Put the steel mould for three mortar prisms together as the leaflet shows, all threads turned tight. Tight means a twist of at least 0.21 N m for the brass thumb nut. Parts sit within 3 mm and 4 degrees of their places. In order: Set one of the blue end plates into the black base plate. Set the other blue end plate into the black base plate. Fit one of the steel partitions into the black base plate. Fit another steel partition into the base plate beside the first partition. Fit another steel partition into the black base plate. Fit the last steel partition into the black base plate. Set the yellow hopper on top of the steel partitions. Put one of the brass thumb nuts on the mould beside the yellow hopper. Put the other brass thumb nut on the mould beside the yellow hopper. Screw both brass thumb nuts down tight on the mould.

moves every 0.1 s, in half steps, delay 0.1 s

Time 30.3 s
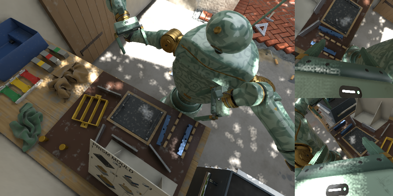C565 R490621373541551424412500453110e475660443 L558639306444582512521501598110e633620249

hold
B498502499
B492506498
B485512495
B477518493
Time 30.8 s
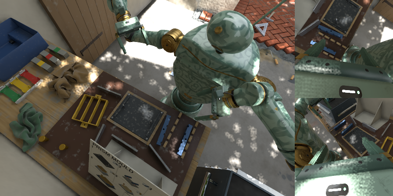C565 R492622374540551424412501453110e477660443 L560640307444582512522500598110e635620249

B470524490
B465528489
R503498502 B462531488
B459533487
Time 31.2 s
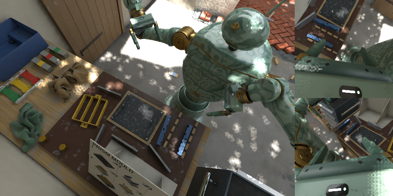C565 R509621381538551423410500456110e495660450 L575639312445582514525501597110e646620251

B456535486
L503498502 B456535486
B458535486
B460533487
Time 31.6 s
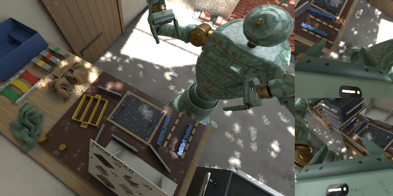C565 R534621390535551421408500460110e521660459 L596639318445582516529501596110e665620254

B464529488
R500500500 B469525490
B475520492
B481515494
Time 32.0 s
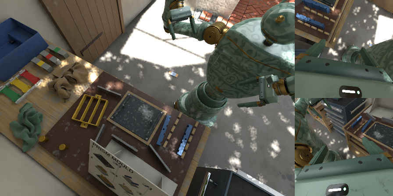C565 R553621396532551420407500463110e544660466 L613639322446582518532501595110e680620256

B489509496
hold
hold
hold
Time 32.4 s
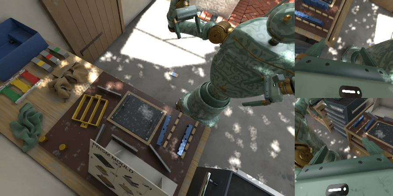C565 R558621398531551420407500464110e552660468 L617640323446582519533501594110e685620256

hold
hold
hold
hold
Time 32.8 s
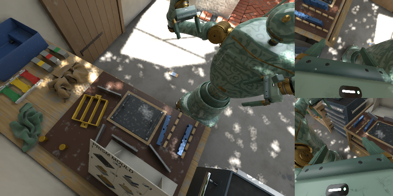C565 R558621398531551420407500464110e552660468 L617639323446582519533501594110e685620256

R498506490500502500460
R496514476502506501460
R491526454504510500460
R487536434504514500472
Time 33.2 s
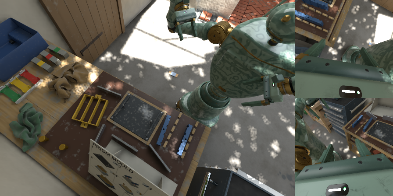C565 R557624394528552419406501467056e552660468 L617640323446582519533501594110e685620256

R482544421504518500500
R481548414506520501500
R480550411506520501500
R480548416506520501500
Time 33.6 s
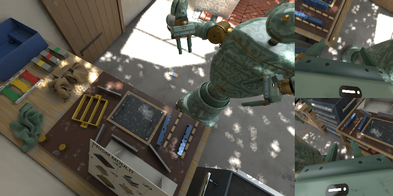C565 R553634376518556419402502480042e551658468 L617640323446582518533501594110e685620256

R485538433504516502500
R490528451502512501500
R492522461502510501500
R490522460502510501500e489450495
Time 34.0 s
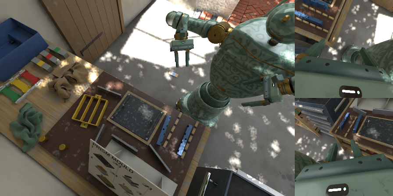C565 R549642362510559420401502490042e548648468 L617640323446582518533501594110e685620256

R486526454502512501500e476494467
R484532444502514501500
R483538432504516500500
R484544422506518501500
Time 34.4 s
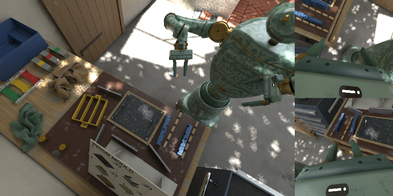C565 R546648351502560420400502499042e543647461 L617640323446582518533501594110e685620256

R482546415506518501500
R481550412506520501500
R479552413507522503500
R478552415507522503500
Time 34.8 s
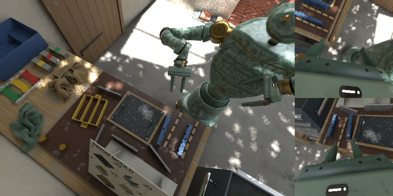C565 R542659332491564424401502513042e536657440 L617640323446582518533501594110e685620256

R478552415506520501500
R477554417506520501500
R475558420506520501500
R476558429504520500500e508508431
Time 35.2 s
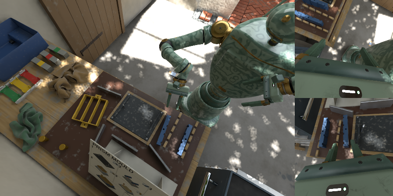C565 R537671313480568430404501528042e535662420 L617640322446582518533501594110e685620256

R478554439504518500500e503492446
R482538458504512502500e500484462
R489524475502508501500e498484477
R494512489e498490490
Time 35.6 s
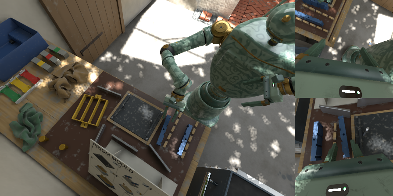C565 R532681302473571435408500538042e536662408 L617640322446582519533501594110e685620256

R499502497500502500500
hold
hold
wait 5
R497506492
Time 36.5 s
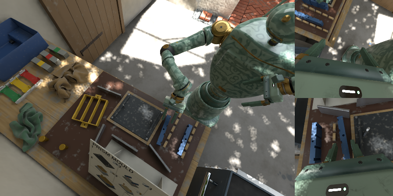C565 R532682301472571435408500540042e536660406 L617640322446582519533500594110e685620256

R495514482
R489524471498500499500
R486532465e507502475
R486534465e506500474
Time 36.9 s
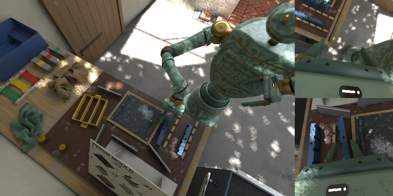C565 R530685297472571435408500540042e537662403 L617640322446582519533501594110e685620256

R488532470e509508476
R490526478
R494516484
R497508492
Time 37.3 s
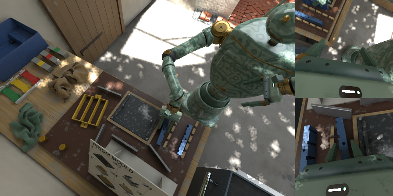C565 R527692290472571435408501540042e539663398 L617640322446582519533501594110e685620256

hold
hold
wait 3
R501496503
hold
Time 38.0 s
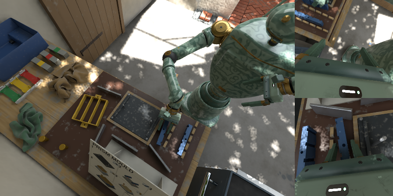C565 R527694289472570435408501540042e539664397 L617640322446582519533500594110e685620256

hold
hold
R500500500499502502460
R502500501499502502460
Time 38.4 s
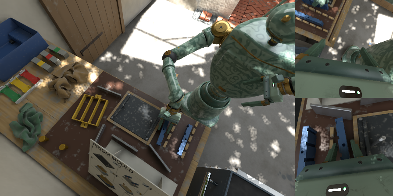C565 R527693289472570435408501540042e539663397 L617640322446582519533500594110e685620256

R502498501500500500475
hold
R500492500
R500480500
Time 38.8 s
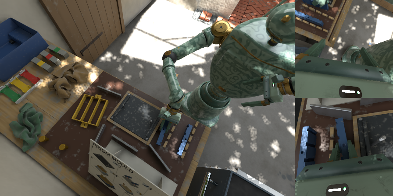C565 R527693289471570435408500540024e539664397 L617640322446582519533500594110e685620256

R500452500
R500418500
R489398510496504503500
R464408525496506505500
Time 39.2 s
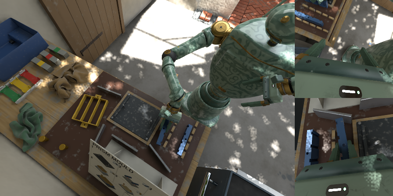C565 R527686289472571436408501540024e538659396 L617640322446582519533500594110e685620256

R438432539496506505500
R419458551496506503500
R410476555498506504500
R409486557498506504500
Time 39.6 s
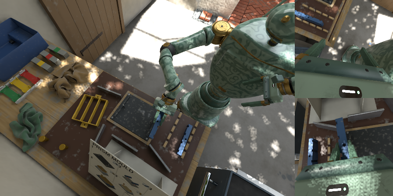C565 R515673296468570436410499544024e534652402 L617640322446582519533500594110e685620256

R411490558498506504500
R411490558497506505500
R411490558497506505500
R411492558498508504500
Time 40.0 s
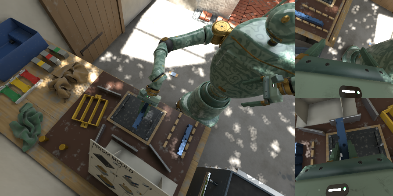C565 R494672308465569437412498547024e532651411 L617640322446582519533500594110e685620256

R414492557498508504500
R421492551498506504500
R439490542
R460488530
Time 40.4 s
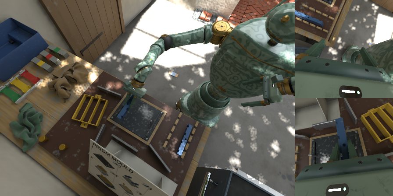C565 R475673320461568438414497551024e532650416 L617640322446582519533500594110e685620256

R481488518498502504500
hold
hold
hold
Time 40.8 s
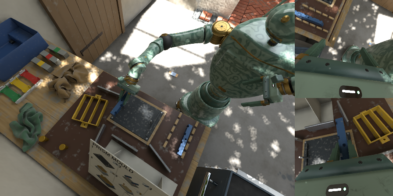C565 R468673324459567438415496552024e532650417 L617640322446582519533500594110e685620256

hold
R504490502
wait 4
R505488503
hold
hold
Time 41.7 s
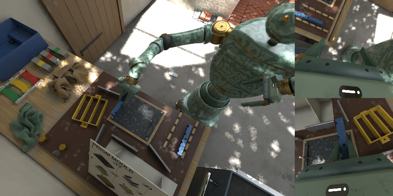C565 R469672324459568438415496552024e532650416 L617640322446582519533500594110e685620256

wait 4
R505492503497500501500
R508494502
R508498502497500501500
R506498501
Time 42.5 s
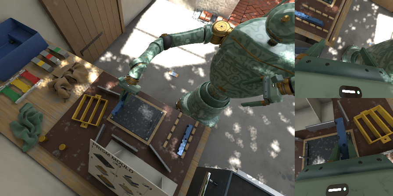C565 R469673323459567438415497552024e532650417 L617640322446582519533500594110e685620256

R504500502
R504500502
R505502503
R505502503
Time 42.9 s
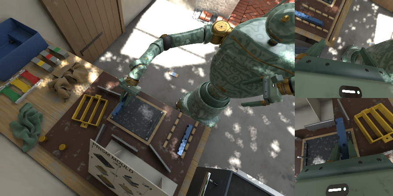C565 R469675323459567438415497552024e532651417 L617640322446582519533500594110e685620256

R505502504
R507504503
R507504503
R507504503
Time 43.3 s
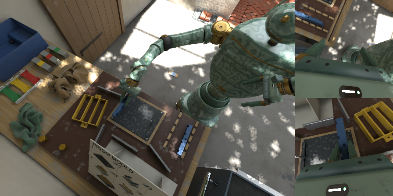C565 R469678323459566438415496552024e532653418 L617640322446582519533500594110e685620256

R507500503
hold
hold
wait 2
R507496503500500496500
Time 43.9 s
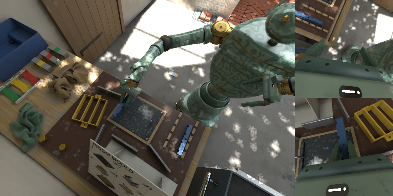C565 R469679323459566438415496552024e532653418 L617640322446582519533500594110e685620256

R505504503500500491500
R505512503502498492500
R504514502501500494500
R505516503
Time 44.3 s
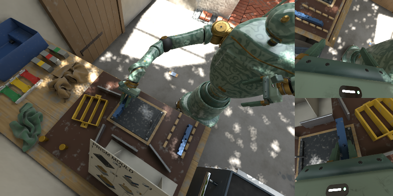C565 R469683323463569438414500552024e533654416 L617640322446582519533500594110e685620256

R505514503
R505514503
R505508504500498500500
R503504504
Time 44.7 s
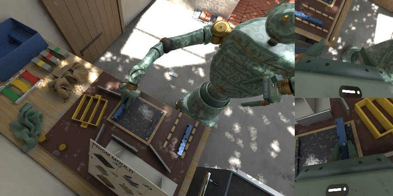C565 R469688323463569438415501552024e533656415 L617640322446582519533500594110e685620256

R502500505
R503496504
hold
R503492504
hold
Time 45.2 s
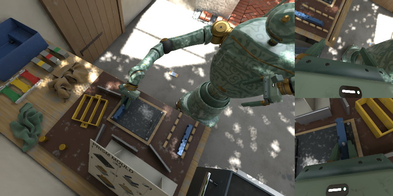C565 R469689323464570438414501551024e533656415 L617640322446582519533500594110e685620256

hold
R501498503500500500518
hold
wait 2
R505498504
